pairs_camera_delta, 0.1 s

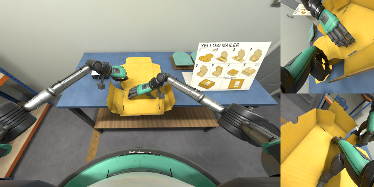R 11 37 669, -3 56 83, -100 -2 -3, 96, tips 15 -37 105, 21 130 107, 5 129 109, -12 131 105, -31 125 84. L -123 -87 666, -5 24 97, -98 15 -9, 0, tips 17 -38 106, 19 -52 108, 6 -44 64, -10 -41 57, -21 -41 53. Base. Head -1 52. Camera 564, 0 -58 -82

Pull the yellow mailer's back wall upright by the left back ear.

R: position x=+2 y=+11 z=+14 rotation rx=-0.9 ry=+0.6 rz=-1.2 thumb thumb_x=-4 thumb_y=+10 thumb_z=+7 index index_x=+0 index_y=+0 index_z=+0 middle middle_x=-2 middle_y=-3 middle_z=+4 ring ring_x=+0 ring_y=+0 ring_z=+0 little little_x=+0 little_y=+1 little_z=-1 | L: position x=+9 y=+18 z=-11 rotation rx=-1.0 ry=-0.7 rz=-0.1 thumb thumb_x=+2 thumb_y=-16 thumb_z=-10 index index_x=+3 index_y=+15 index_z=-11 middle middle_x=+0 middle_y=-1 middle_z=-2 ring ring_x=+0 ring_y=+0 ring_z=+0 little little_x=+0 little_y=-1 little_z=-2 | base forward=+0 left=+0 turn_left=+0.0
